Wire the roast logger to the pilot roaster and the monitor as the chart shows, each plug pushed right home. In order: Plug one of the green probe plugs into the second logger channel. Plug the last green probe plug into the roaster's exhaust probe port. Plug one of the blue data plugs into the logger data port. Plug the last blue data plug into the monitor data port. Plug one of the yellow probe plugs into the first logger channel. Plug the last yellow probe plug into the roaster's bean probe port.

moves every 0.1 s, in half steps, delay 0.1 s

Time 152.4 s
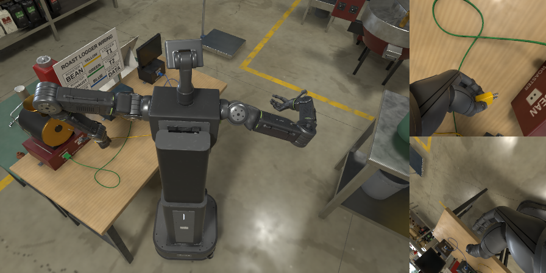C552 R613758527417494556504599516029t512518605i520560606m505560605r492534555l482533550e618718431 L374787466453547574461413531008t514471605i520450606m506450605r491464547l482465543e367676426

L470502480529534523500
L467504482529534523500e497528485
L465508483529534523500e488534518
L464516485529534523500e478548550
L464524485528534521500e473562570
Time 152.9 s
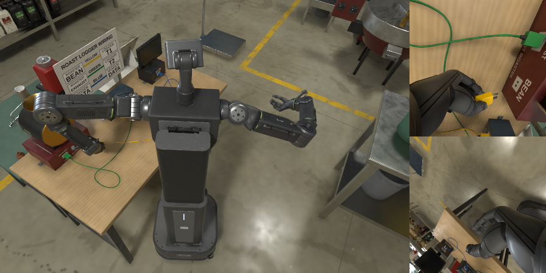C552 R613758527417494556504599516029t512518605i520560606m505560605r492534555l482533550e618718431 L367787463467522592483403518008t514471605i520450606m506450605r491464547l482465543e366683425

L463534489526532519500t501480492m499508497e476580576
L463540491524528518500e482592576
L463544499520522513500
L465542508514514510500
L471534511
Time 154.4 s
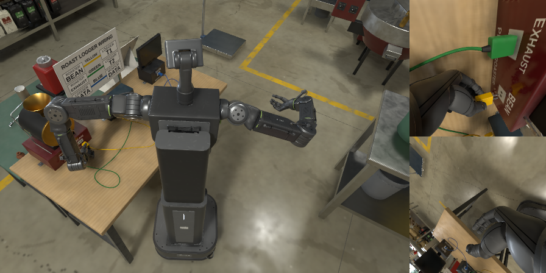C552 R613758527417494556504599516029t512518605i520560606m505560605r492534555l482533550e618718431 L354798464489500599499400500008t513470605i520450606m506450605r491464547l482465543e363703441

L481500510
L486498507
L488500505
hold
hold
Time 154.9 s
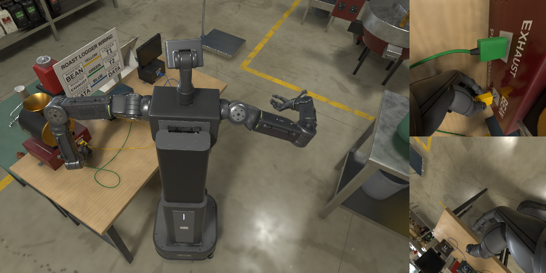C552 R613758527417494556504599516029t512518605i520560606m505560605r492534555l482533550e618718431 L352798466489500599499400500008t512470605i520450606m506450605r491464547l482465543e363703441

hold
hold
hold
L498498501t503478491i498512496m499511495r500499500
L497498503t504473487i498515494m499513493
L492498506t504472487
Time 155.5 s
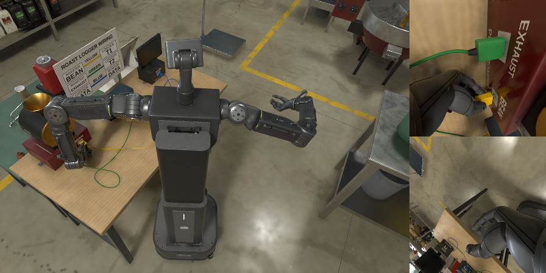C552 R613758527417494556504599516029t512518605i520560606m505560605r492534555l482533550e618718431 L351798466489500599499400500007t512470605i520450606m505450605r491464547l482465543e363703441

L490498508
L487496509i496515494
L487496509
L486498509
L486502509
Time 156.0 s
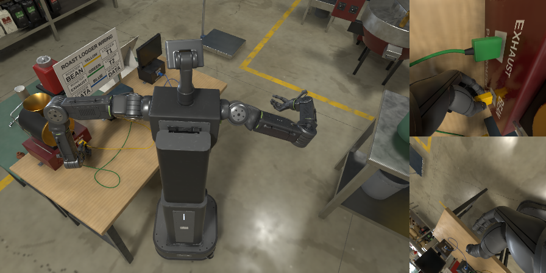C552 R613758527417494556504599516029t512518605i520560606m505560605r492534555l482533550e618718431 L350797466489500599499400500007t512470604i521450606m506450605r491464547l482465543e363702441

L485502511
L485500511
L487498509
L486498509
hold
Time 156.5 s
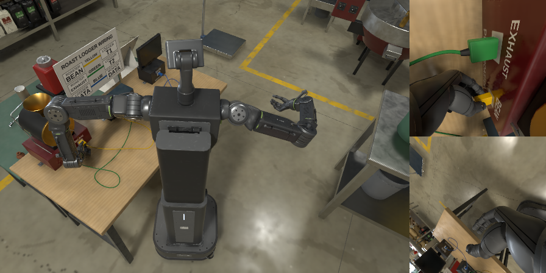C552 R613758527418494556504599516029t512518605i520560606m505560605r492534555l482533550e618718431 L350797467489501599499400500007t511470604i521451606m506450605r491464547l482465543e363702441

hold
hold
L493498504
L500498502
L504498499
L509500496
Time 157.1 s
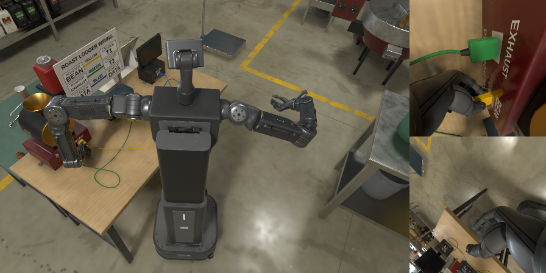C552 R613758527418494556504599516029t512518605i520560606m505560605r492534555l482533550e618718431 L350797467489500599499400500007t512470604i521450606m506450605r491464547l482465543e362702441

hold
hold
L505498497
hold
Lt502472487
hold
L502498499
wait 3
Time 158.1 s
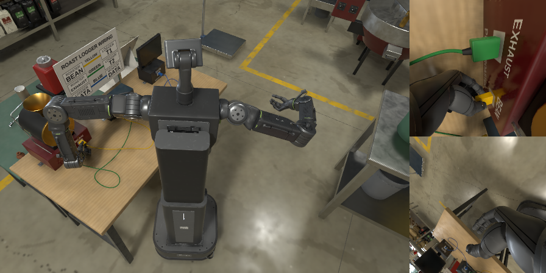C552 R612758527417494556504599516029t512518605i520560606m505560605r492534555l482533550e618718431 L350797467489500599499400500008t513470605i521450606m506450605r491464547l482465543e362702441

Lt500483493i497509496m499508496
Lt500497499i499502499m500501499
Lt500501500i500499500m500499500
Lt500502500i500499500m500499500
Lt500502500i500499500m500499500
L500500498t500502500i500498500m500498500
Lt500507500i500493500m500493500r500501502l500500501
Lt500508500i499492499m500491500l501502502
